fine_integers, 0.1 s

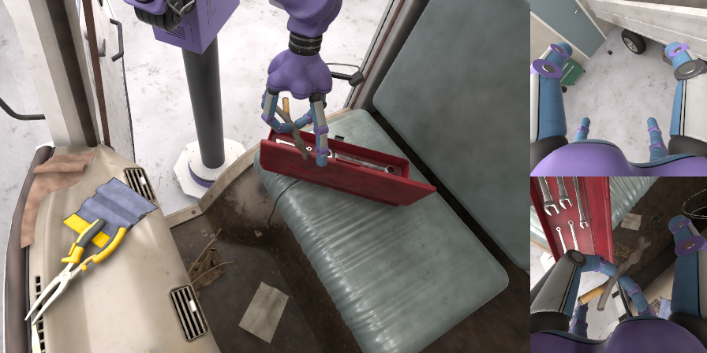R 520 -515 270, 10 -26 -96, -66 -74 13, 11, tips 0 -19 163, 115 0 177, 1 12 163, -115 1 177. L 473 685 491, 73 42 -54, 58 -80 15, 195, tips 0 110 179, 110 0 179, 0 -110 179, -110 0 179. Camera 580 -965 817, -11 49 -86, 93 35 8
51974,-51493,26970,27312,-10228,2717,1139,0,-1869,16274,11546,-2,17725,107,1231,16267,-11533,50,17678,47284,68495,49053,-24652,-9060,-14091,19540,0,10978,17882,10986,-1,17877,0,-10986,17877,-10986,-2,17877

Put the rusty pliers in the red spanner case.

52017,-48306,25654,28627,-8439,2921,0,0,-979,15628,11522,-2,17737,86,-149,15206,-11497,42,17694,47268,68475,49070,-24659,-9061,-14097,19540,0,10979,17881,10987,-1,17877,0,-10987,17877,-10986,-2,17877
